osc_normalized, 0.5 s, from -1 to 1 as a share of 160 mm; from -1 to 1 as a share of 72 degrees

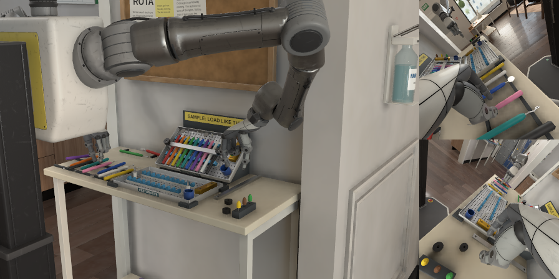R 470 -268 122, -1 0 -100, -3 100 0, 22, tips 14 25 134, 17 78 135, 7 47 80, -11 44 71. L 438 319 47, 0 -7 -100, 0 100 -7, 7, tips 16 -33 134, 17 -67 136, 7 -47 80, -11 -43 71. Camera -645 -1021 545, 77 59 -25, 60 -80 -1

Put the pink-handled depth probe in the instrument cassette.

[0.002, -0.008, -0.017, -0.002, -0.002, -0.008, 0.59, 0.000, 0.000, 0.000, 0.000, 0.000, 0.000, 0.000, 0.000, 0.000, 0.000, 0.000, 0.000, 0.002, -0.002, -0.001, 0.000, 0.000, 0.000, 0.86, 0.000, 0.000, 0.000, 0.000, 0.000, 0.000, 0.000, 0.000, 0.000, 0.000, 0.000, 0.000]
